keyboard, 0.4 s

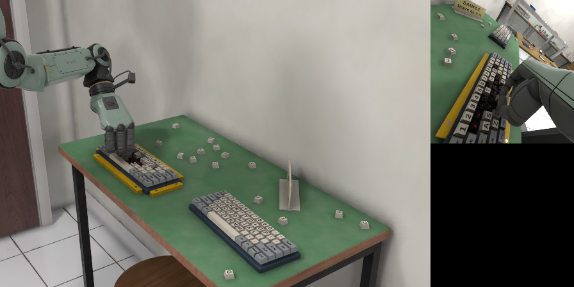R -231 622 1315, 3 100 -5, 47 -6 -88, 0, tips 22 46 129, 25 64 132, 8 52 89, -13 49 80. Base. Camera 650, 0 41 91, 100 -1 0

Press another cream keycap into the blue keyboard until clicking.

> f20 w1 e3 thumb 1 1 -1 index 1 -4 -2 middle 0 0 -3 ring 0 0 -3
